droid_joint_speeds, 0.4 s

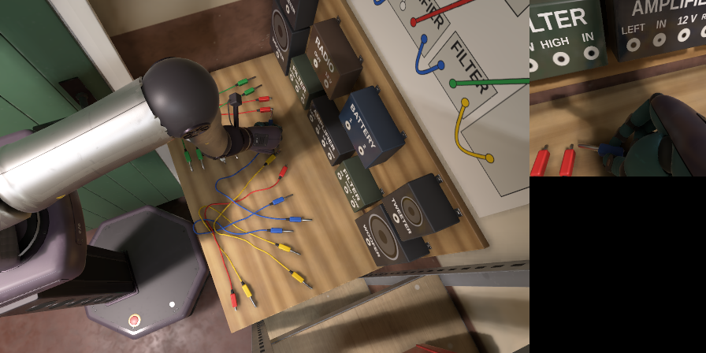R joints -2 77 13 96 8 -45 38, 616 146 23, 35 54 -77, 83 -55 0, 0, tips 16 35 125, 16 57 126, 6 44 69, -10 41 61, -21 40 55. Torso joints 840. Base. Camera 404 -234 892, 15 27 -95, 92 -38 4

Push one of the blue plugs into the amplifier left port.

[0.02, -0.13, 0.01, 0.11, 0.01, 0.02, -0.01, 1.00, -0.001, -0.021, 0.011, -0.004, 0.020, 0.011, 0.000, 0.001, -0.011, 0.000, 0.001, -0.006, -0.001, 0.002, -0.006, 0.000, 0.000, 0.000, 0.000]
